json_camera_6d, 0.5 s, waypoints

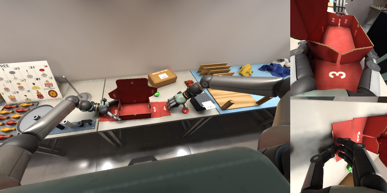R 189 79 745, -57 55 61, -81 -29 -50, 0, tips 0 -10 145, 23 3 146, 0 6 147, -23 4 145. L -181 98 717, 94 15 30, 9 76 -65, 126, tips 0 79 143, 23 -75 145, 0 -75 145, -23 -76 145. Base. Head -9 52. Camera 661, 0 -62 -79
{"right": {"position": [0.189, 0.079, 0.745], "rotation": [0.105, 0.782, -0.614, -0.815, -0.287, -0.504], "gripper": 0.000, "thumb": [0.000, -0.010, 0.145], "index": [0.023, 0.003, 0.146], "middle": [0.000, 0.006, 0.147], "ring": [-0.023, 0.004, 0.145]}, "left": {"position": [-0.181, 0.098, 0.717], "rotation": [0.325, -0.638, -0.698, 0.087, 0.755, -0.650], "gripper": 0.126, "thumb": [0.000, 0.079, 0.143], "index": [0.023, -0.075, 0.145], "middle": [0.000, -0.075, 0.145], "ring": [-0.023, -0.076, 0.145]}, "base": [0.000, 0.000, 0.000], "head": [-0.150, 0.901]}

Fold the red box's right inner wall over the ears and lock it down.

{"right": {"position": [0.174, 0.063, 0.722], "rotation": [0.106, 0.784, -0.611, -0.619, -0.429, -0.658], "gripper": 0.000, "thumb": [0.000, -0.001, 0.142], "index": [0.023, 0.003, 0.146], "middle": [0.000, 0.003, 0.145], "ring": [-0.023, 0.004, 0.146]}, "left": {"position": [-0.177, 0.098, 0.717], "rotation": [0.322, -0.638, -0.699, 0.089, 0.756, -0.649], "gripper": 0.123, "thumb": [0.000, 0.067, 0.147], "index": [0.023, -0.073, 0.145], "middle": [0.000, -0.069, 0.148], "ring": [-0.023, -0.064, 0.149]}, "base": [0.000, 0.000, 0.000], "head": [-0.148, 0.902]}
